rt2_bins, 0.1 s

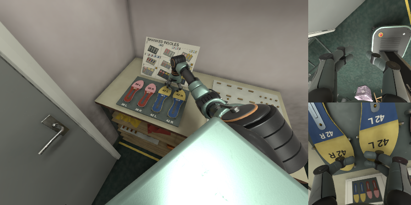R 522 -519 885, 0 0 -100, 95 32 0, 19, tips 0 -19 130, 12 17 130, -12 17 131. L 206 288 775, -3 13 -99, -11 -99 -13, 30, tips 0 24 145, 12 -23 147, -12 -23 147. Base. Head -36 52. Camera 112 -49 1512, 50 -36 -79, -59 -81 0

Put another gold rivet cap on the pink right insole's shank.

0 128 128 128 128 128 128 216 128 128 128 128 128 128 128 128 128 128 128 128 128 128 128 194 128 128 128 128 128 128 128 128 128 122 118 124 128 128
